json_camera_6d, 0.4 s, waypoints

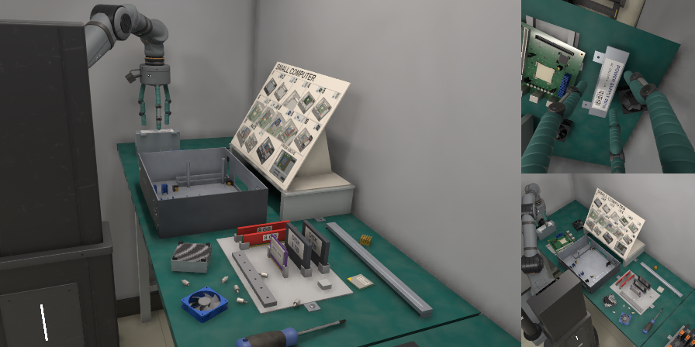R -363 -177 1504, -5 94 34, -99 -10 12, 76. Base. Camera 491, 5 -93 -35
{"arm": {"position": [-0.363, -0.177, 1.504], "rotation": [-0.142, 0.332, -0.933, -0.988, -0.098, 0.116], "gripper": 0.076}, "base": [0.000, 0.000, 0.000]}

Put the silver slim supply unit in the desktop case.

{"arm": {"position": [-0.365, -0.151, 1.520], "rotation": [-0.142, 0.348, -0.927, -0.988, -0.102, 0.114], "gripper": 0.076}, "base": [0.000, 0.000, 0.000]}
